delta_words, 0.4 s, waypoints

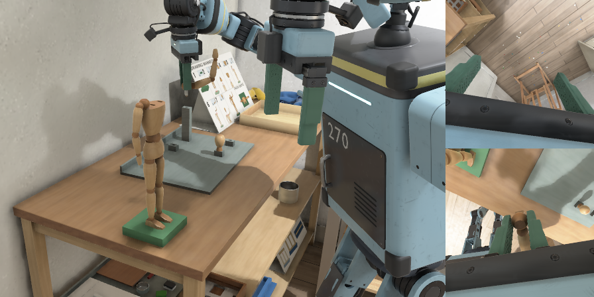R -88 287 1130, 5 100 4, -32 -2 95, 22. L 94 181 545, 0 100 0, 25 0 -97, 110. Base. Camera 634, 2 38 92, 100 -4 0

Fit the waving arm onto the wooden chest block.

R left 33 up 40 near 96 ccw 30 close 22 L right 1 up 1 tipaway 0 B500500500
